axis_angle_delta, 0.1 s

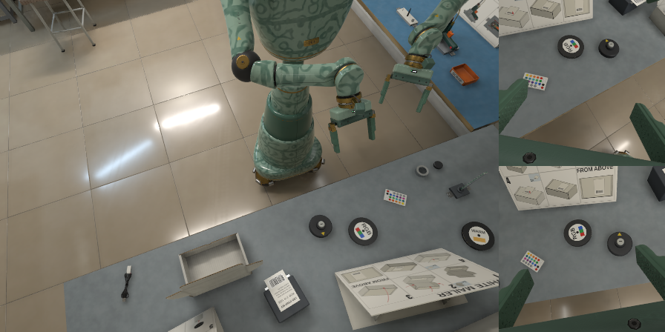R 576 -37 396, 61 3 -79, 6 -100 1, 110. L 483 180 377, 57 -43 -70, -61 -80 0, 110. Base. Camera 961 -449 1206, -45 9 -89, 30 95 -6

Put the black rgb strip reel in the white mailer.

right position: 0.0 0.0 -2.3
left position: 0.0 0.0 -2.3; rotation: -0.59 -0.81 0.06 0.1
